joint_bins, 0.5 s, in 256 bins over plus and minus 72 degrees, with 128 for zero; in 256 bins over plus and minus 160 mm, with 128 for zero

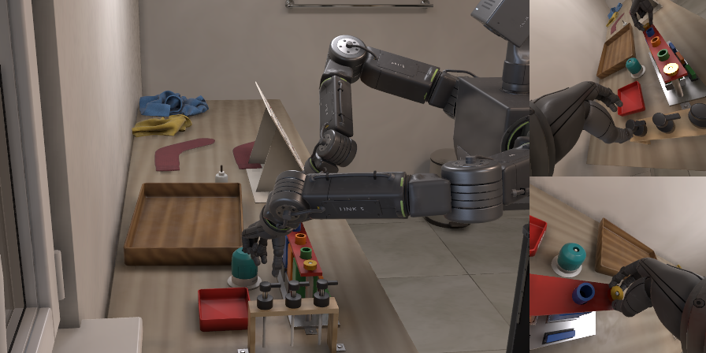R joints 109 26 -126 114 62 -78 127, 506 -120 142, 0 0 -100, 84 -54 0, 15, tips 3 27 103, 22 51 104, 2 58 106, -8 35 47, -18 35 43. L joints 97 46 -105 72 127 -55 -53, 608 221 190, 0 -1 -100, -39 92 0, 40, tips 13 -13 105, 20 -66 106, 5 -66 105, -8 -34 55, -18 -33 50. Torso joints 710. Base. Camera 776 1469 835, -12 -93 -35, -99 12 2

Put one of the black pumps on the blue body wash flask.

128 127 128 127 128 128 128 8 129 126 130 128 128 128 128 131 129 128 129 127 128 128 128 126 128 128 127 128 130 128 128 128 128 128 128 128 128 128 128 128 128 128 128 128 128 128 128 128 128 128
